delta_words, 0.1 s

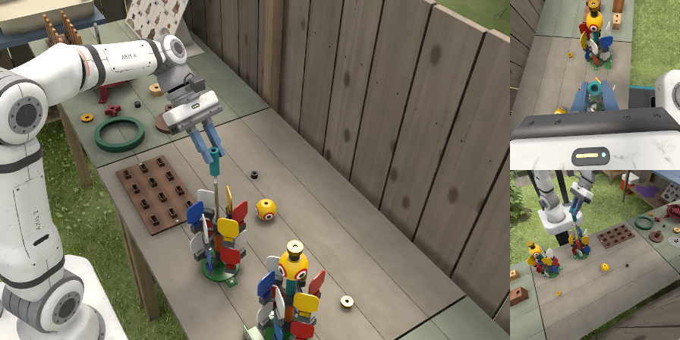R -80 701 799, 44 76 -48, -74 0 -67, 21. Base. Camera 1939, 1 68 73, 100 -1 0

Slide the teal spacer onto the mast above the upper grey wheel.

R right 1 down 5 close 21
